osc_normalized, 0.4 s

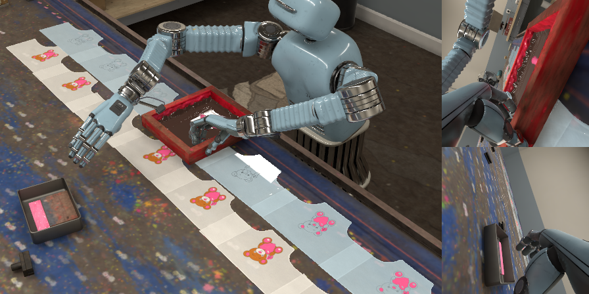R 813 -136 108, 39 -39 -83, 83 55 12, 108, tips 16 10 120, 25 170 118, 7 170 118, -12 171 113, -28 165 94. L 511 -34 32, 51 -10 -86, 0 99 -11, 18, tips 16 -71 128, 25 -105 128, 7 -105 128, -11 -107 123, -28 -102 106. Camera 1348 1128 1139, -48 -63 -61, -79 62 -1

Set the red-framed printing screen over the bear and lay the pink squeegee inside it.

[0.075, 0.019, -0.031, 0.000, 0.000, 0.000, -1.00, 0.000, 0.072, 0.036, 0.000, -0.074, 0.047, 0.001, -0.072, 0.045, 0.000, -0.071, 0.046, 0.006, -0.073, 0.080, 0.000, 0.000, 0.000, 0.000, 0.000, 0.000, 0.95, 0.000, 0.000, 0.000, 0.000, 0.000, 0.000, 0.000, 0.000, 0.000, 0.000, 0.000, 0.000, 0.000, 0.000, 0.000]
